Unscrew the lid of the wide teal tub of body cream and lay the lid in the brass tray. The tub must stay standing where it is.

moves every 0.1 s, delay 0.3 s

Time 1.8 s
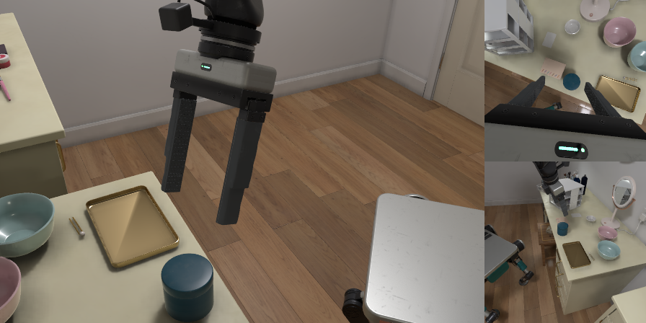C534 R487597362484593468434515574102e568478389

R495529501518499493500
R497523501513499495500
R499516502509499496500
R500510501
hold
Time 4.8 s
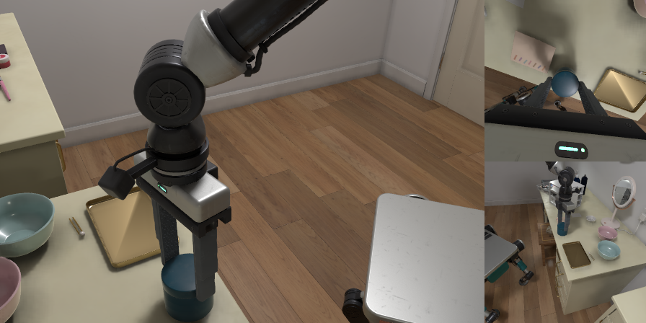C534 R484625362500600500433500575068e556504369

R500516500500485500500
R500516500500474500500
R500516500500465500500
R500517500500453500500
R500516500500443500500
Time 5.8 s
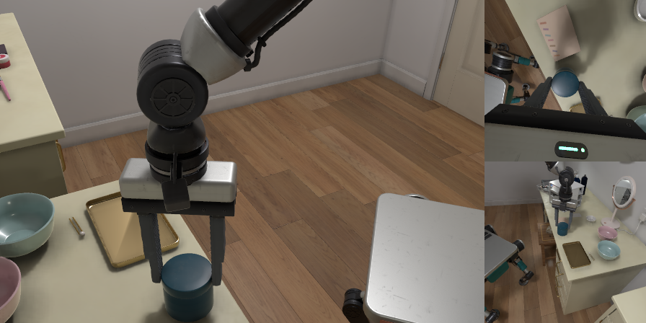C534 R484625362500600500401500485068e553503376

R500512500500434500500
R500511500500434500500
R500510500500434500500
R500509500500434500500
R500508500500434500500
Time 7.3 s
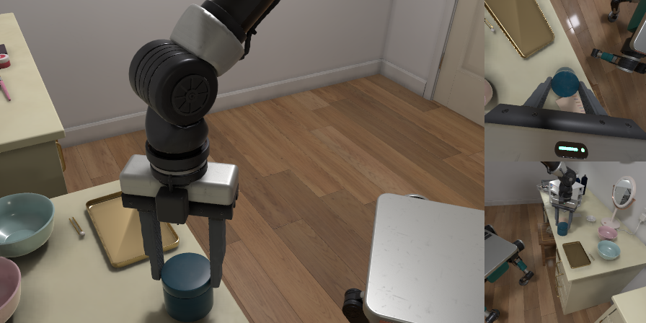C534 R484625362500600500600500505068e546505401

R500507500500434500500
R500506500500436500500
R501503501500449500500
R500498501500464500500
R501491501500480500500
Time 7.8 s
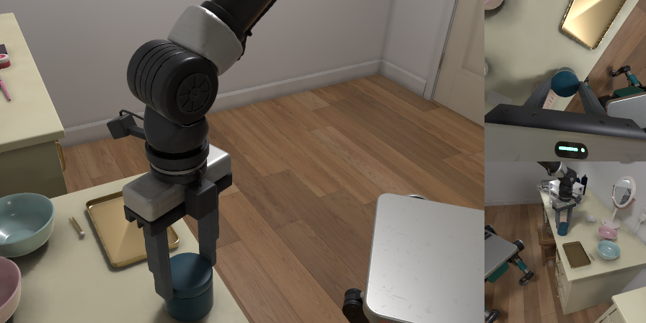C534 R483625362500600500550500587068e544509408

R500485500
R500482500
R500484500
R500489500
hold
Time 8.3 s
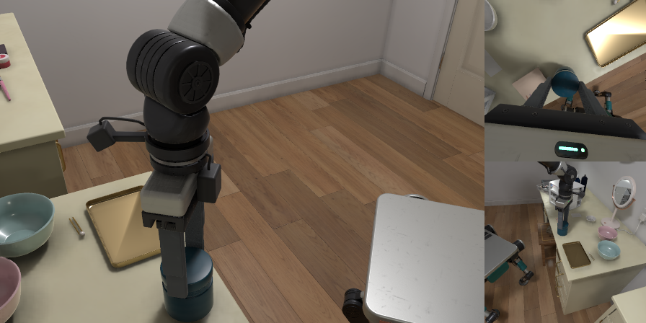C534 R484620362500600500519500598068e544508411

R500499500
hold
hold
R493499510
R484497522
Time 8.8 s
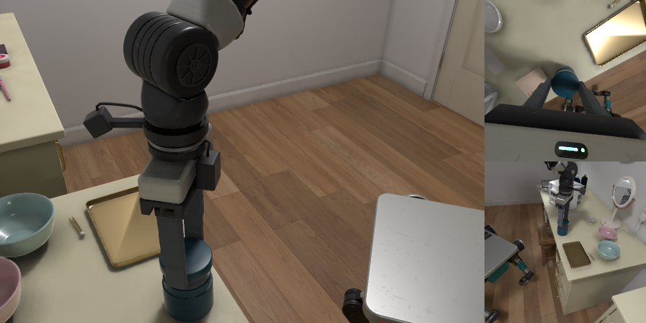C534 R484618362500600500519500598068e545507411

R474496536
R468496545
R464498549
R463500551
R463504551
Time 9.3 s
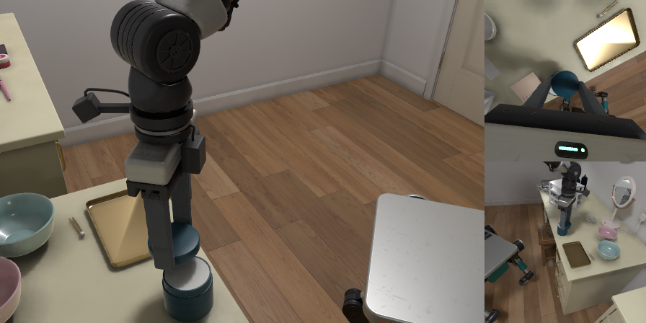C534 R476616373500600500519500598068e544509416

R464510550
R468522544
R474534536
R483540523
R491539512
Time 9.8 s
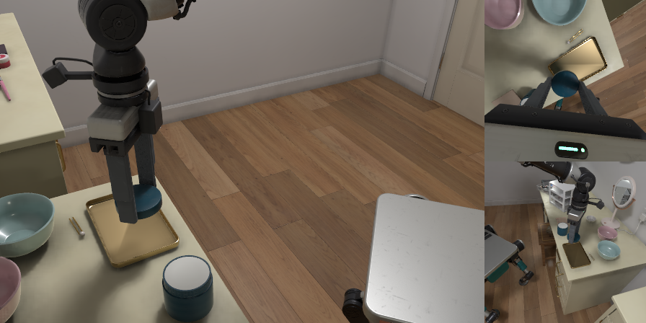C534 R460619395501600499519501598068e540523420

R497530504
R499521501
R499513500
R500508499
hold
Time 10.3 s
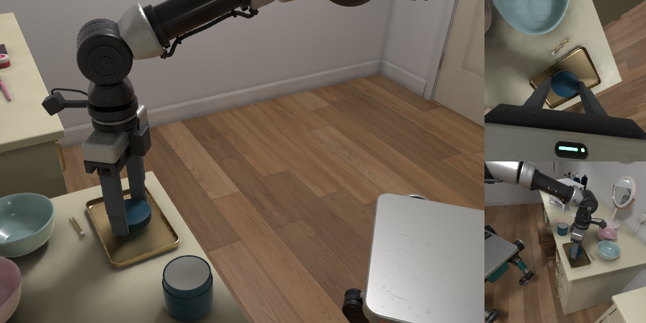C534 R456634401500600500519500598068e538536419

hold
R500502499500500500510
R500502499500500500509
hold
hold
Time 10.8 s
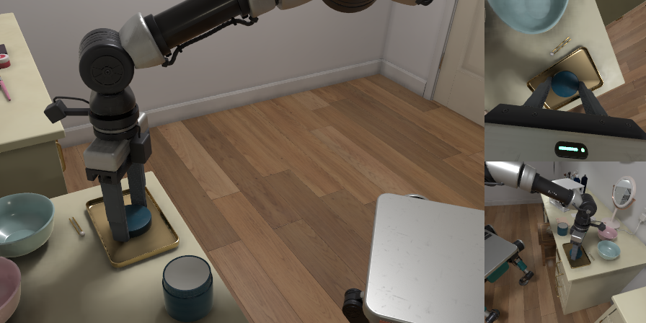C534 R456636401500600500519500598076e538538418

R500499500
R500490500
R500478500500500501504
R498468500500500507500
R498463500499500513508e515443531
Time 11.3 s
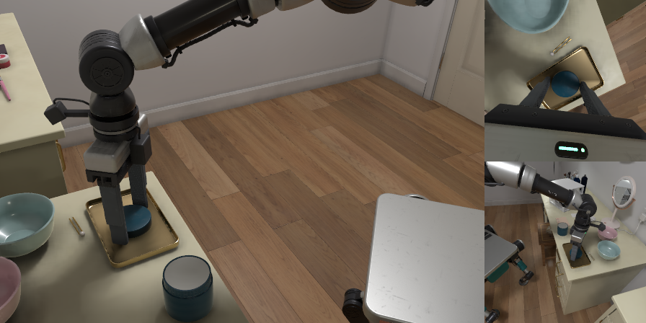C534 R456635401500600500519500598077e538537418

R501461501499500518500e522434536
R504461501499500520512e527433530
R508462500499500520500
R512464501499500519504
R516466500498500519500
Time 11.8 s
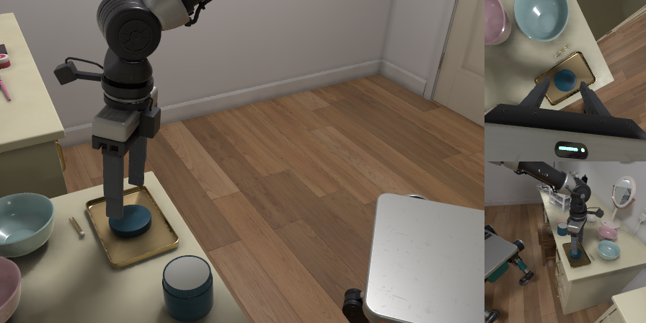C534 R455620401480598500519504598089e545513429

R518468501498500519503
R519473500499500517500
R517478500499500513500
R512487499499499508500
hold
